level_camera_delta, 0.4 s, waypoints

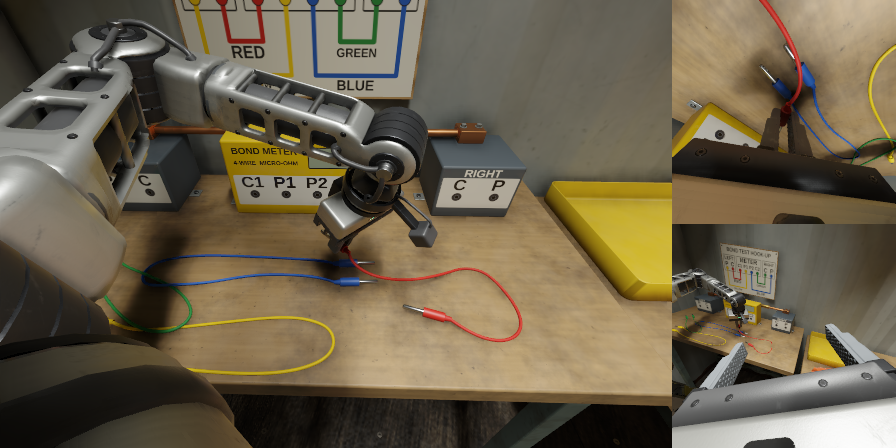R 386 31 -111, -22 13 97, 90 -36 25, 110. L 7 340 353, -25 92 29, -76 0 -65, 12. Base. Head 39 41. Camera 397, 0 65 76, 100 0 0

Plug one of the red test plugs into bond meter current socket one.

R500500500 L404495535500550501488 B500500500 E499500
